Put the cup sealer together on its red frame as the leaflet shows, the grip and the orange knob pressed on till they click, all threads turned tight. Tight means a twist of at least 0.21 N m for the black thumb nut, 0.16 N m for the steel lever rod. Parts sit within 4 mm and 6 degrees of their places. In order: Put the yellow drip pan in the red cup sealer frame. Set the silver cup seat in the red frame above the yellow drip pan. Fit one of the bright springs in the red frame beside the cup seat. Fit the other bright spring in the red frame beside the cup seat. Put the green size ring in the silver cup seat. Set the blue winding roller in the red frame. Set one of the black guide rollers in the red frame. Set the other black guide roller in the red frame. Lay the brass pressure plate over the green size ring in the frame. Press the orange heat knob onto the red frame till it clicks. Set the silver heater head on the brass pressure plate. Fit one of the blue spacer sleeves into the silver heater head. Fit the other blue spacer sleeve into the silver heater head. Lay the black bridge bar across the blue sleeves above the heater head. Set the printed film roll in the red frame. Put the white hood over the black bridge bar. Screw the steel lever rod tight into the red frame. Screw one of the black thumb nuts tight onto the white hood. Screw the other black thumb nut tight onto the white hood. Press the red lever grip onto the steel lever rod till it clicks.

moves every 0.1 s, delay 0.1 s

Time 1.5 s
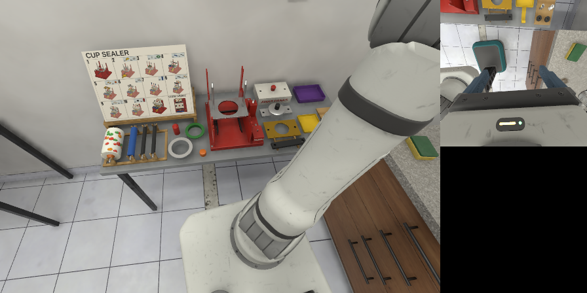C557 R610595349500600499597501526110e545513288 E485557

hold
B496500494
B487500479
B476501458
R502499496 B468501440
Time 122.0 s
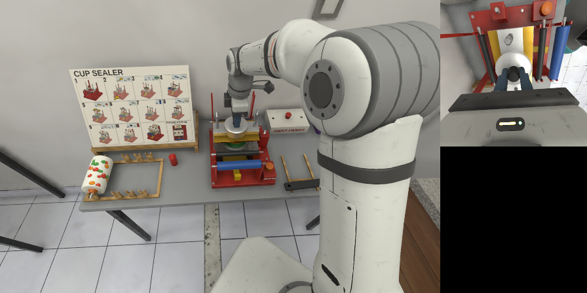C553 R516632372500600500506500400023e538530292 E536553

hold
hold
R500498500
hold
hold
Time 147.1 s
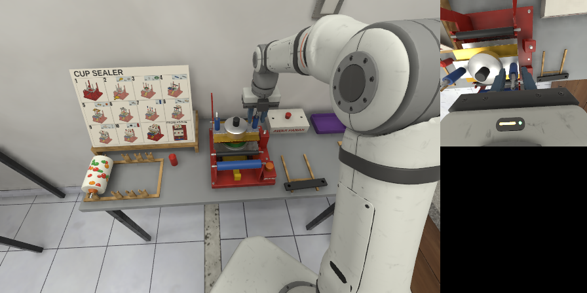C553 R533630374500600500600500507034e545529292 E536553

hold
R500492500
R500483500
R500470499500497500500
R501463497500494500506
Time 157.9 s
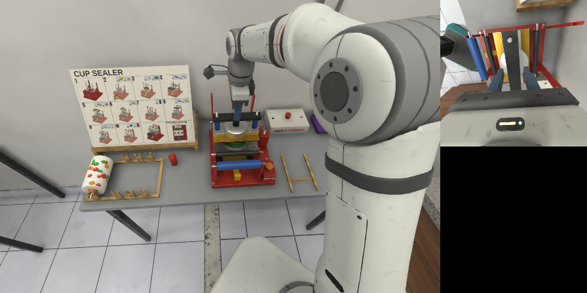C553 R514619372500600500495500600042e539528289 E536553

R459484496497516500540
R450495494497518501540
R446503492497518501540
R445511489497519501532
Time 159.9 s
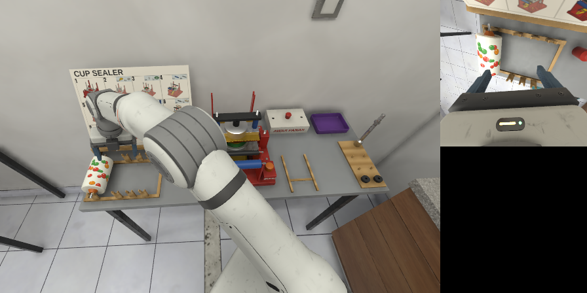C553 R409650347478597493593523528100e490559294 E536553

R452521488500517503500
R463516491500513503500
R476510494500509502500
R489504498
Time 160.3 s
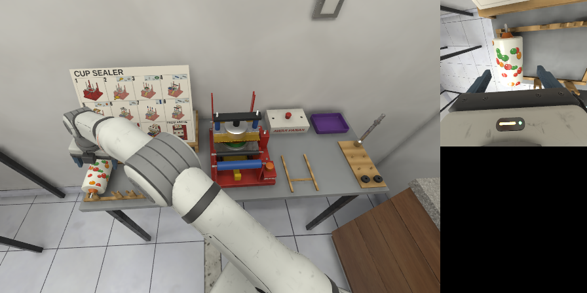C553 R392658342473596498596527507100e480571292 E536553

R496501499500501501500
hold
hold
hold
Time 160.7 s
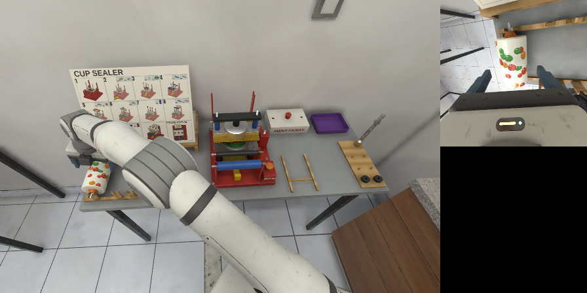C553 R390659342473596498596527505100e478574291 E536553

hold
R498506500500499500500
R496513501
R493523500500499500500
R492527500
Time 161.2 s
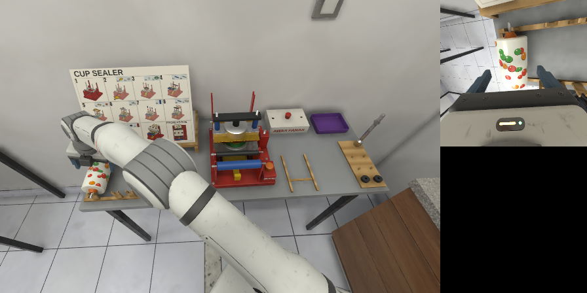C553 R389661342473596498596527506100e477576292 E536553

R492528499
R493523500
R495516500
R497509500
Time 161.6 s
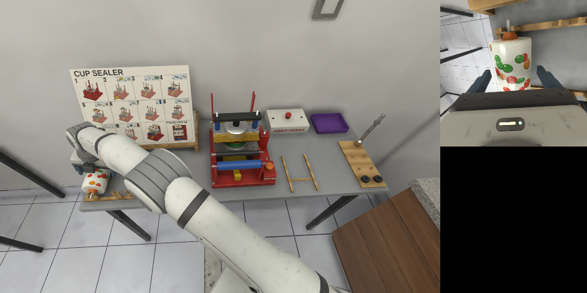C553 R386672342473596498596527506100e474585293 E536553

R499504500
hold
hold
R500500500500499500470
hold
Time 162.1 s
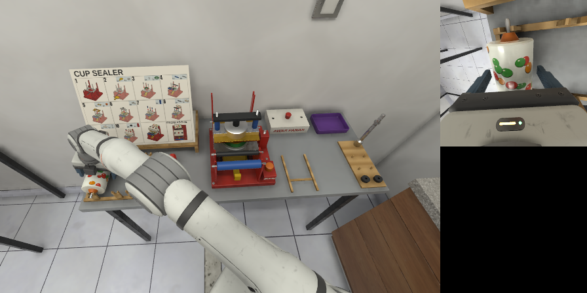C553 R385674342472596498596528506100e474587293 E536553

R501500500500500500500
hold
R500499500
hold
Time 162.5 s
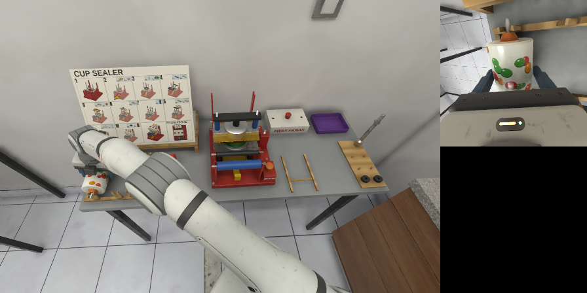C553 R385675342473596498596528507080e474587293 E536553

hold
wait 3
R500492500
R501483500
R505466500500502501500
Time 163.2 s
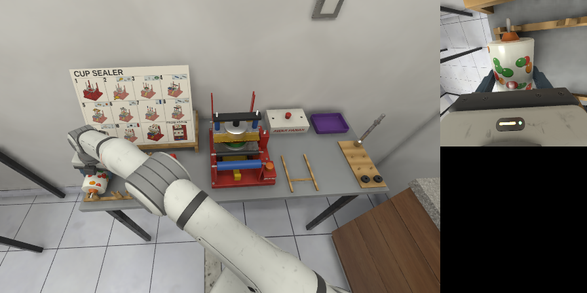C553 R385674342473596498596527507075e474587293 E536553

R512453500500505501500
R519446502499508501500
R526448504498510501500
R533454508499512502500
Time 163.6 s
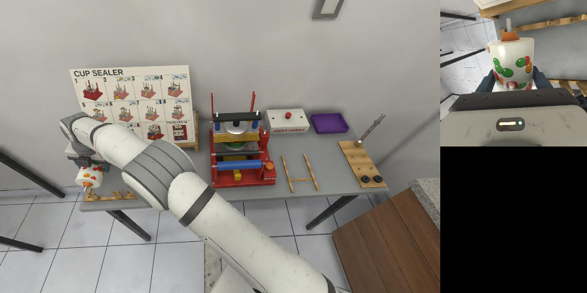C553 R388661342472596499596528502075e479573291 E536553

R538460511500513501500
R543467517500515500500
R545474522500516499500
R548480525500516499500
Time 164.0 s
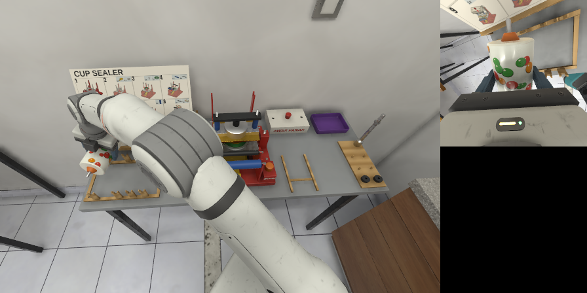C553 R402643346470595503594530485075e490554289 E536553

R548482525501515499500
R548482525501515499500
R548481525500516499500
R548480524500516500500
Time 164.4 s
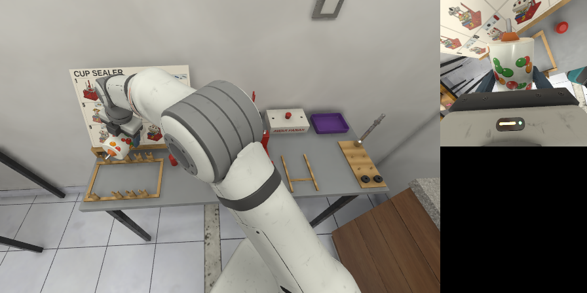C553 R424634357473596511588529462075e501544289 E536553

R548479523500516500500
R548479523500516500500
R548480524500516499500
R549481524501516499500
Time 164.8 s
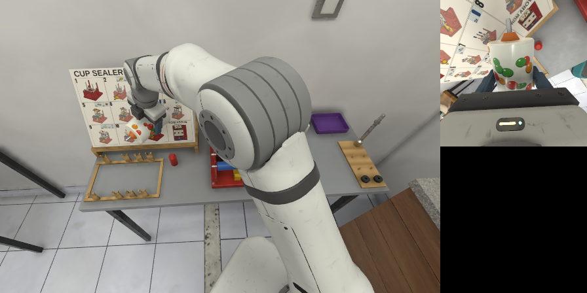C553 R444626367477596517576529442075e512537289 E536553

R549481524501516500500
R549482524500516500500
R548483524500516500500
R548483525501516500500
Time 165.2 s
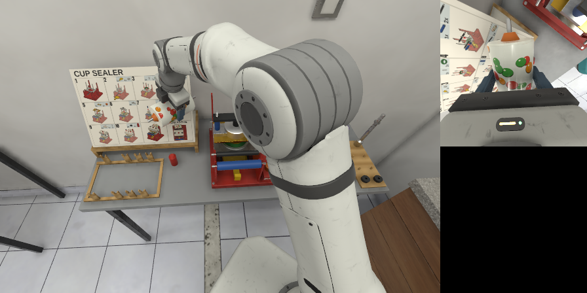C553 R464619378482596522561529426075e521533290 E536553

R549484525501516500500
R549486525500516500500
R548489526500516500500
R548491527500516501500
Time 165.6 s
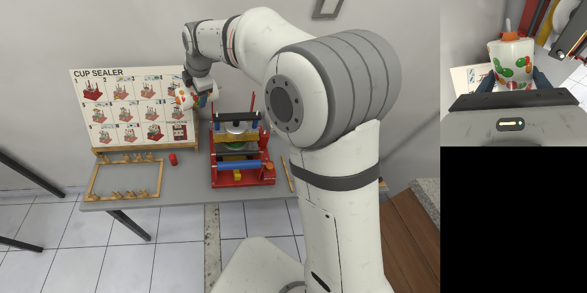C553 R484614389487596526542529414075e529532291 E536553

R548494527500516501500
R546497526501515500500
R541501522501514500500
R530509515500511500500
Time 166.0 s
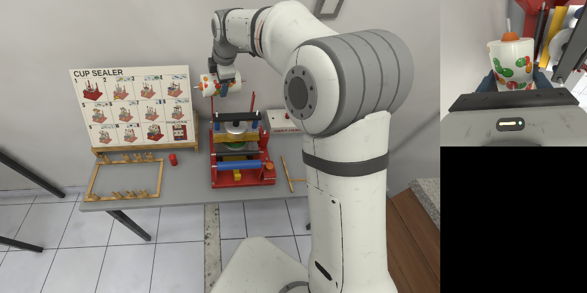C553 R504612400493596528521529407075e535534296 E536553

R520517509499509499500
R510520503499506499500
R503517499499504499500
R501508498
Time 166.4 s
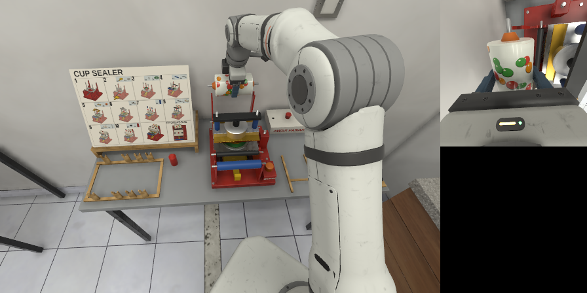C553 R514619405497596528508528404075e537537301 E536553

hold
R500498499
hold
R499499500
R499503499
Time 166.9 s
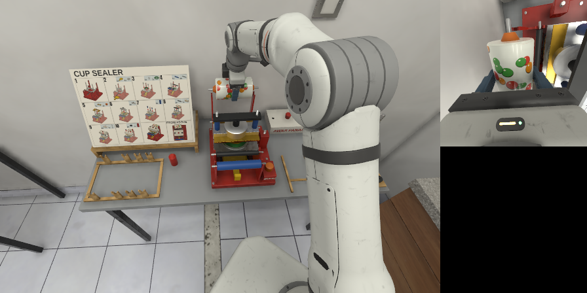C553 R514621405498596528507528404075e537538302 E536553

R499508499
R500511499
R500511500
R500511499
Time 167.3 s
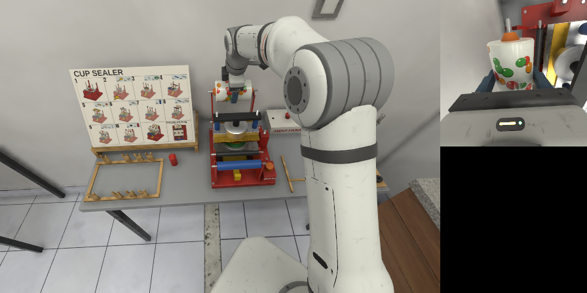C553 R514625405498596527507528404075e537538303 E536553

R500510499
R500509499
R500507499500501500500
R500503500
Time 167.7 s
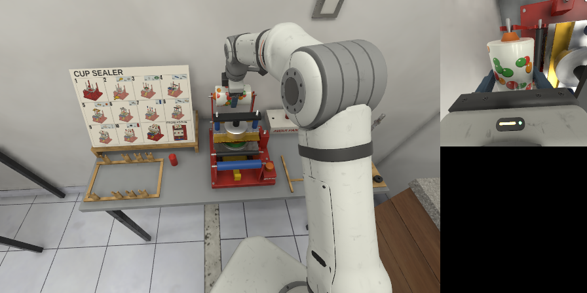C553 R514630404498596527507528404075e536540304 E536553

R500501499
hold
hold
R500498500
hold
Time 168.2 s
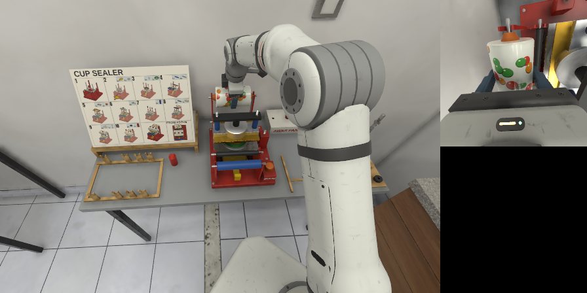C553 R514631405498596528506528404075e536540304 E536553

hold
hold
R500500500501500500517
hold
R500500500500500500500
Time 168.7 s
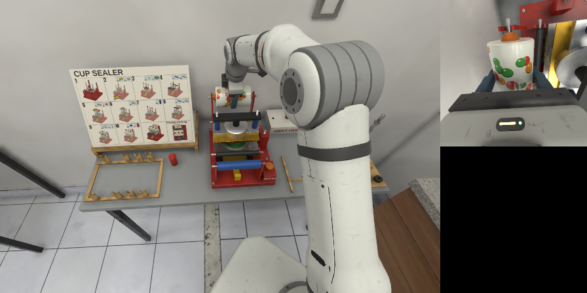C553 R514631405499596528506528404075e536540304 E536553

hold
hold
hold
hold
hold
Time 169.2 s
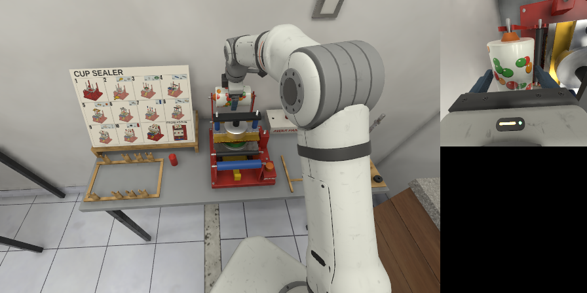C553 R514631405499596528506528404092e536540304 E536553

R500493497
R501485494
R502474492
R505467492499500500460
R515466494498500500460
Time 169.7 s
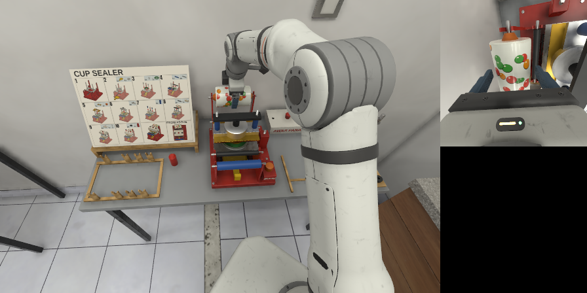C553 R514625403499596528506528404092e537537301 E536553

R525469497497499499460
R535479497495499498466
R540490497494500498500
R542505498494501499500
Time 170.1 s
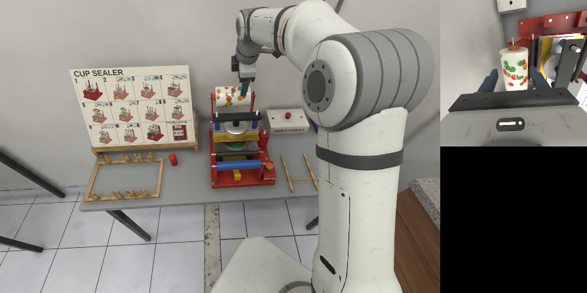C553 R523613401499597524508524403064e541534298 E536553

R541517502495500499500
R540528508496500500500
R539535514496501501500
R540538516496501501500
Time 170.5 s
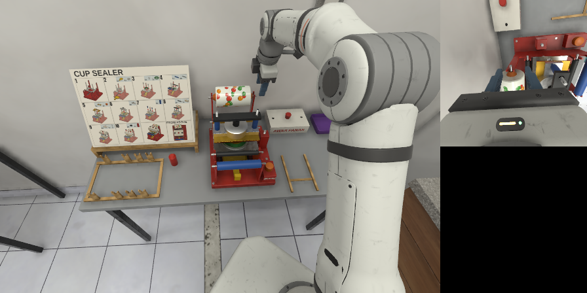C553 R540618402500599516507516402048e548537303 E536553

R539539517496501500500
R538539516496500500500
R538539516495500500500
R539539516495500500500
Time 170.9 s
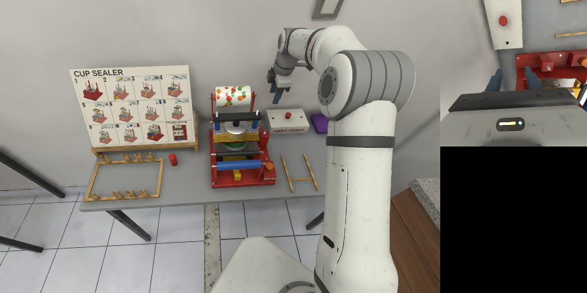C553 R556634409499599510506510401048e555548314 E536553

R539538517496500499500
R538537516496500499500
R535535515496500500500
R527528512
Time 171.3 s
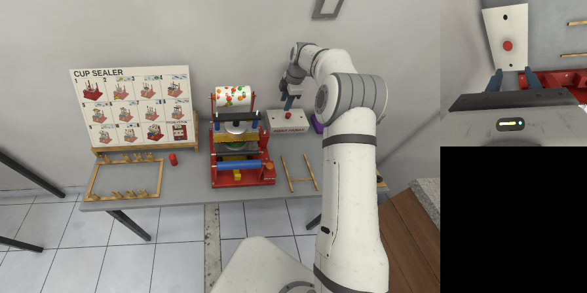C553 R573650416500600503506503400048e563566325 E536553

R518518508499500499500
R509507503
hold
hold
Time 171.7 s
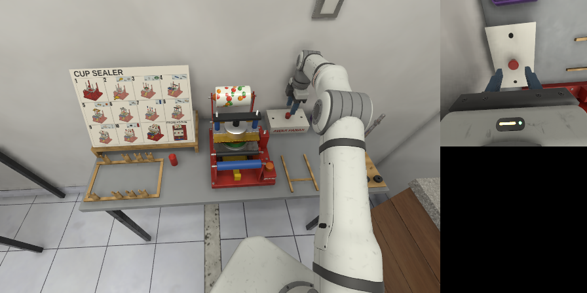C553 R581659419500600500506500400048e568578330 E536553

R499499500
R499501500
R499508500
R499516500
